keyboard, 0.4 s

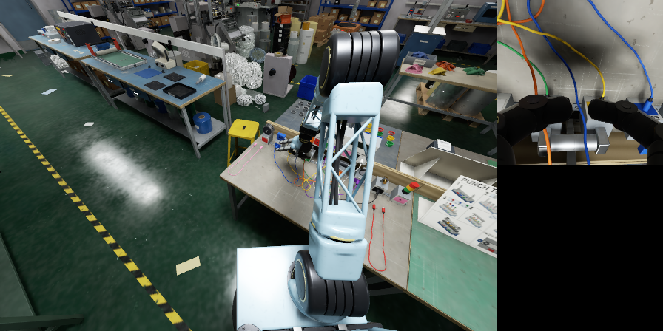R 303 752 732, 3 97 26, -86 -11 50, 15, tips 0 -20 158, 30 122 159, 0 18 160, -30 124 158. Base. Camera 901, 0 76 65, 100 0 0

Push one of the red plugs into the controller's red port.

> d71 r2 s55 k1 l1 ring 0 -1 1
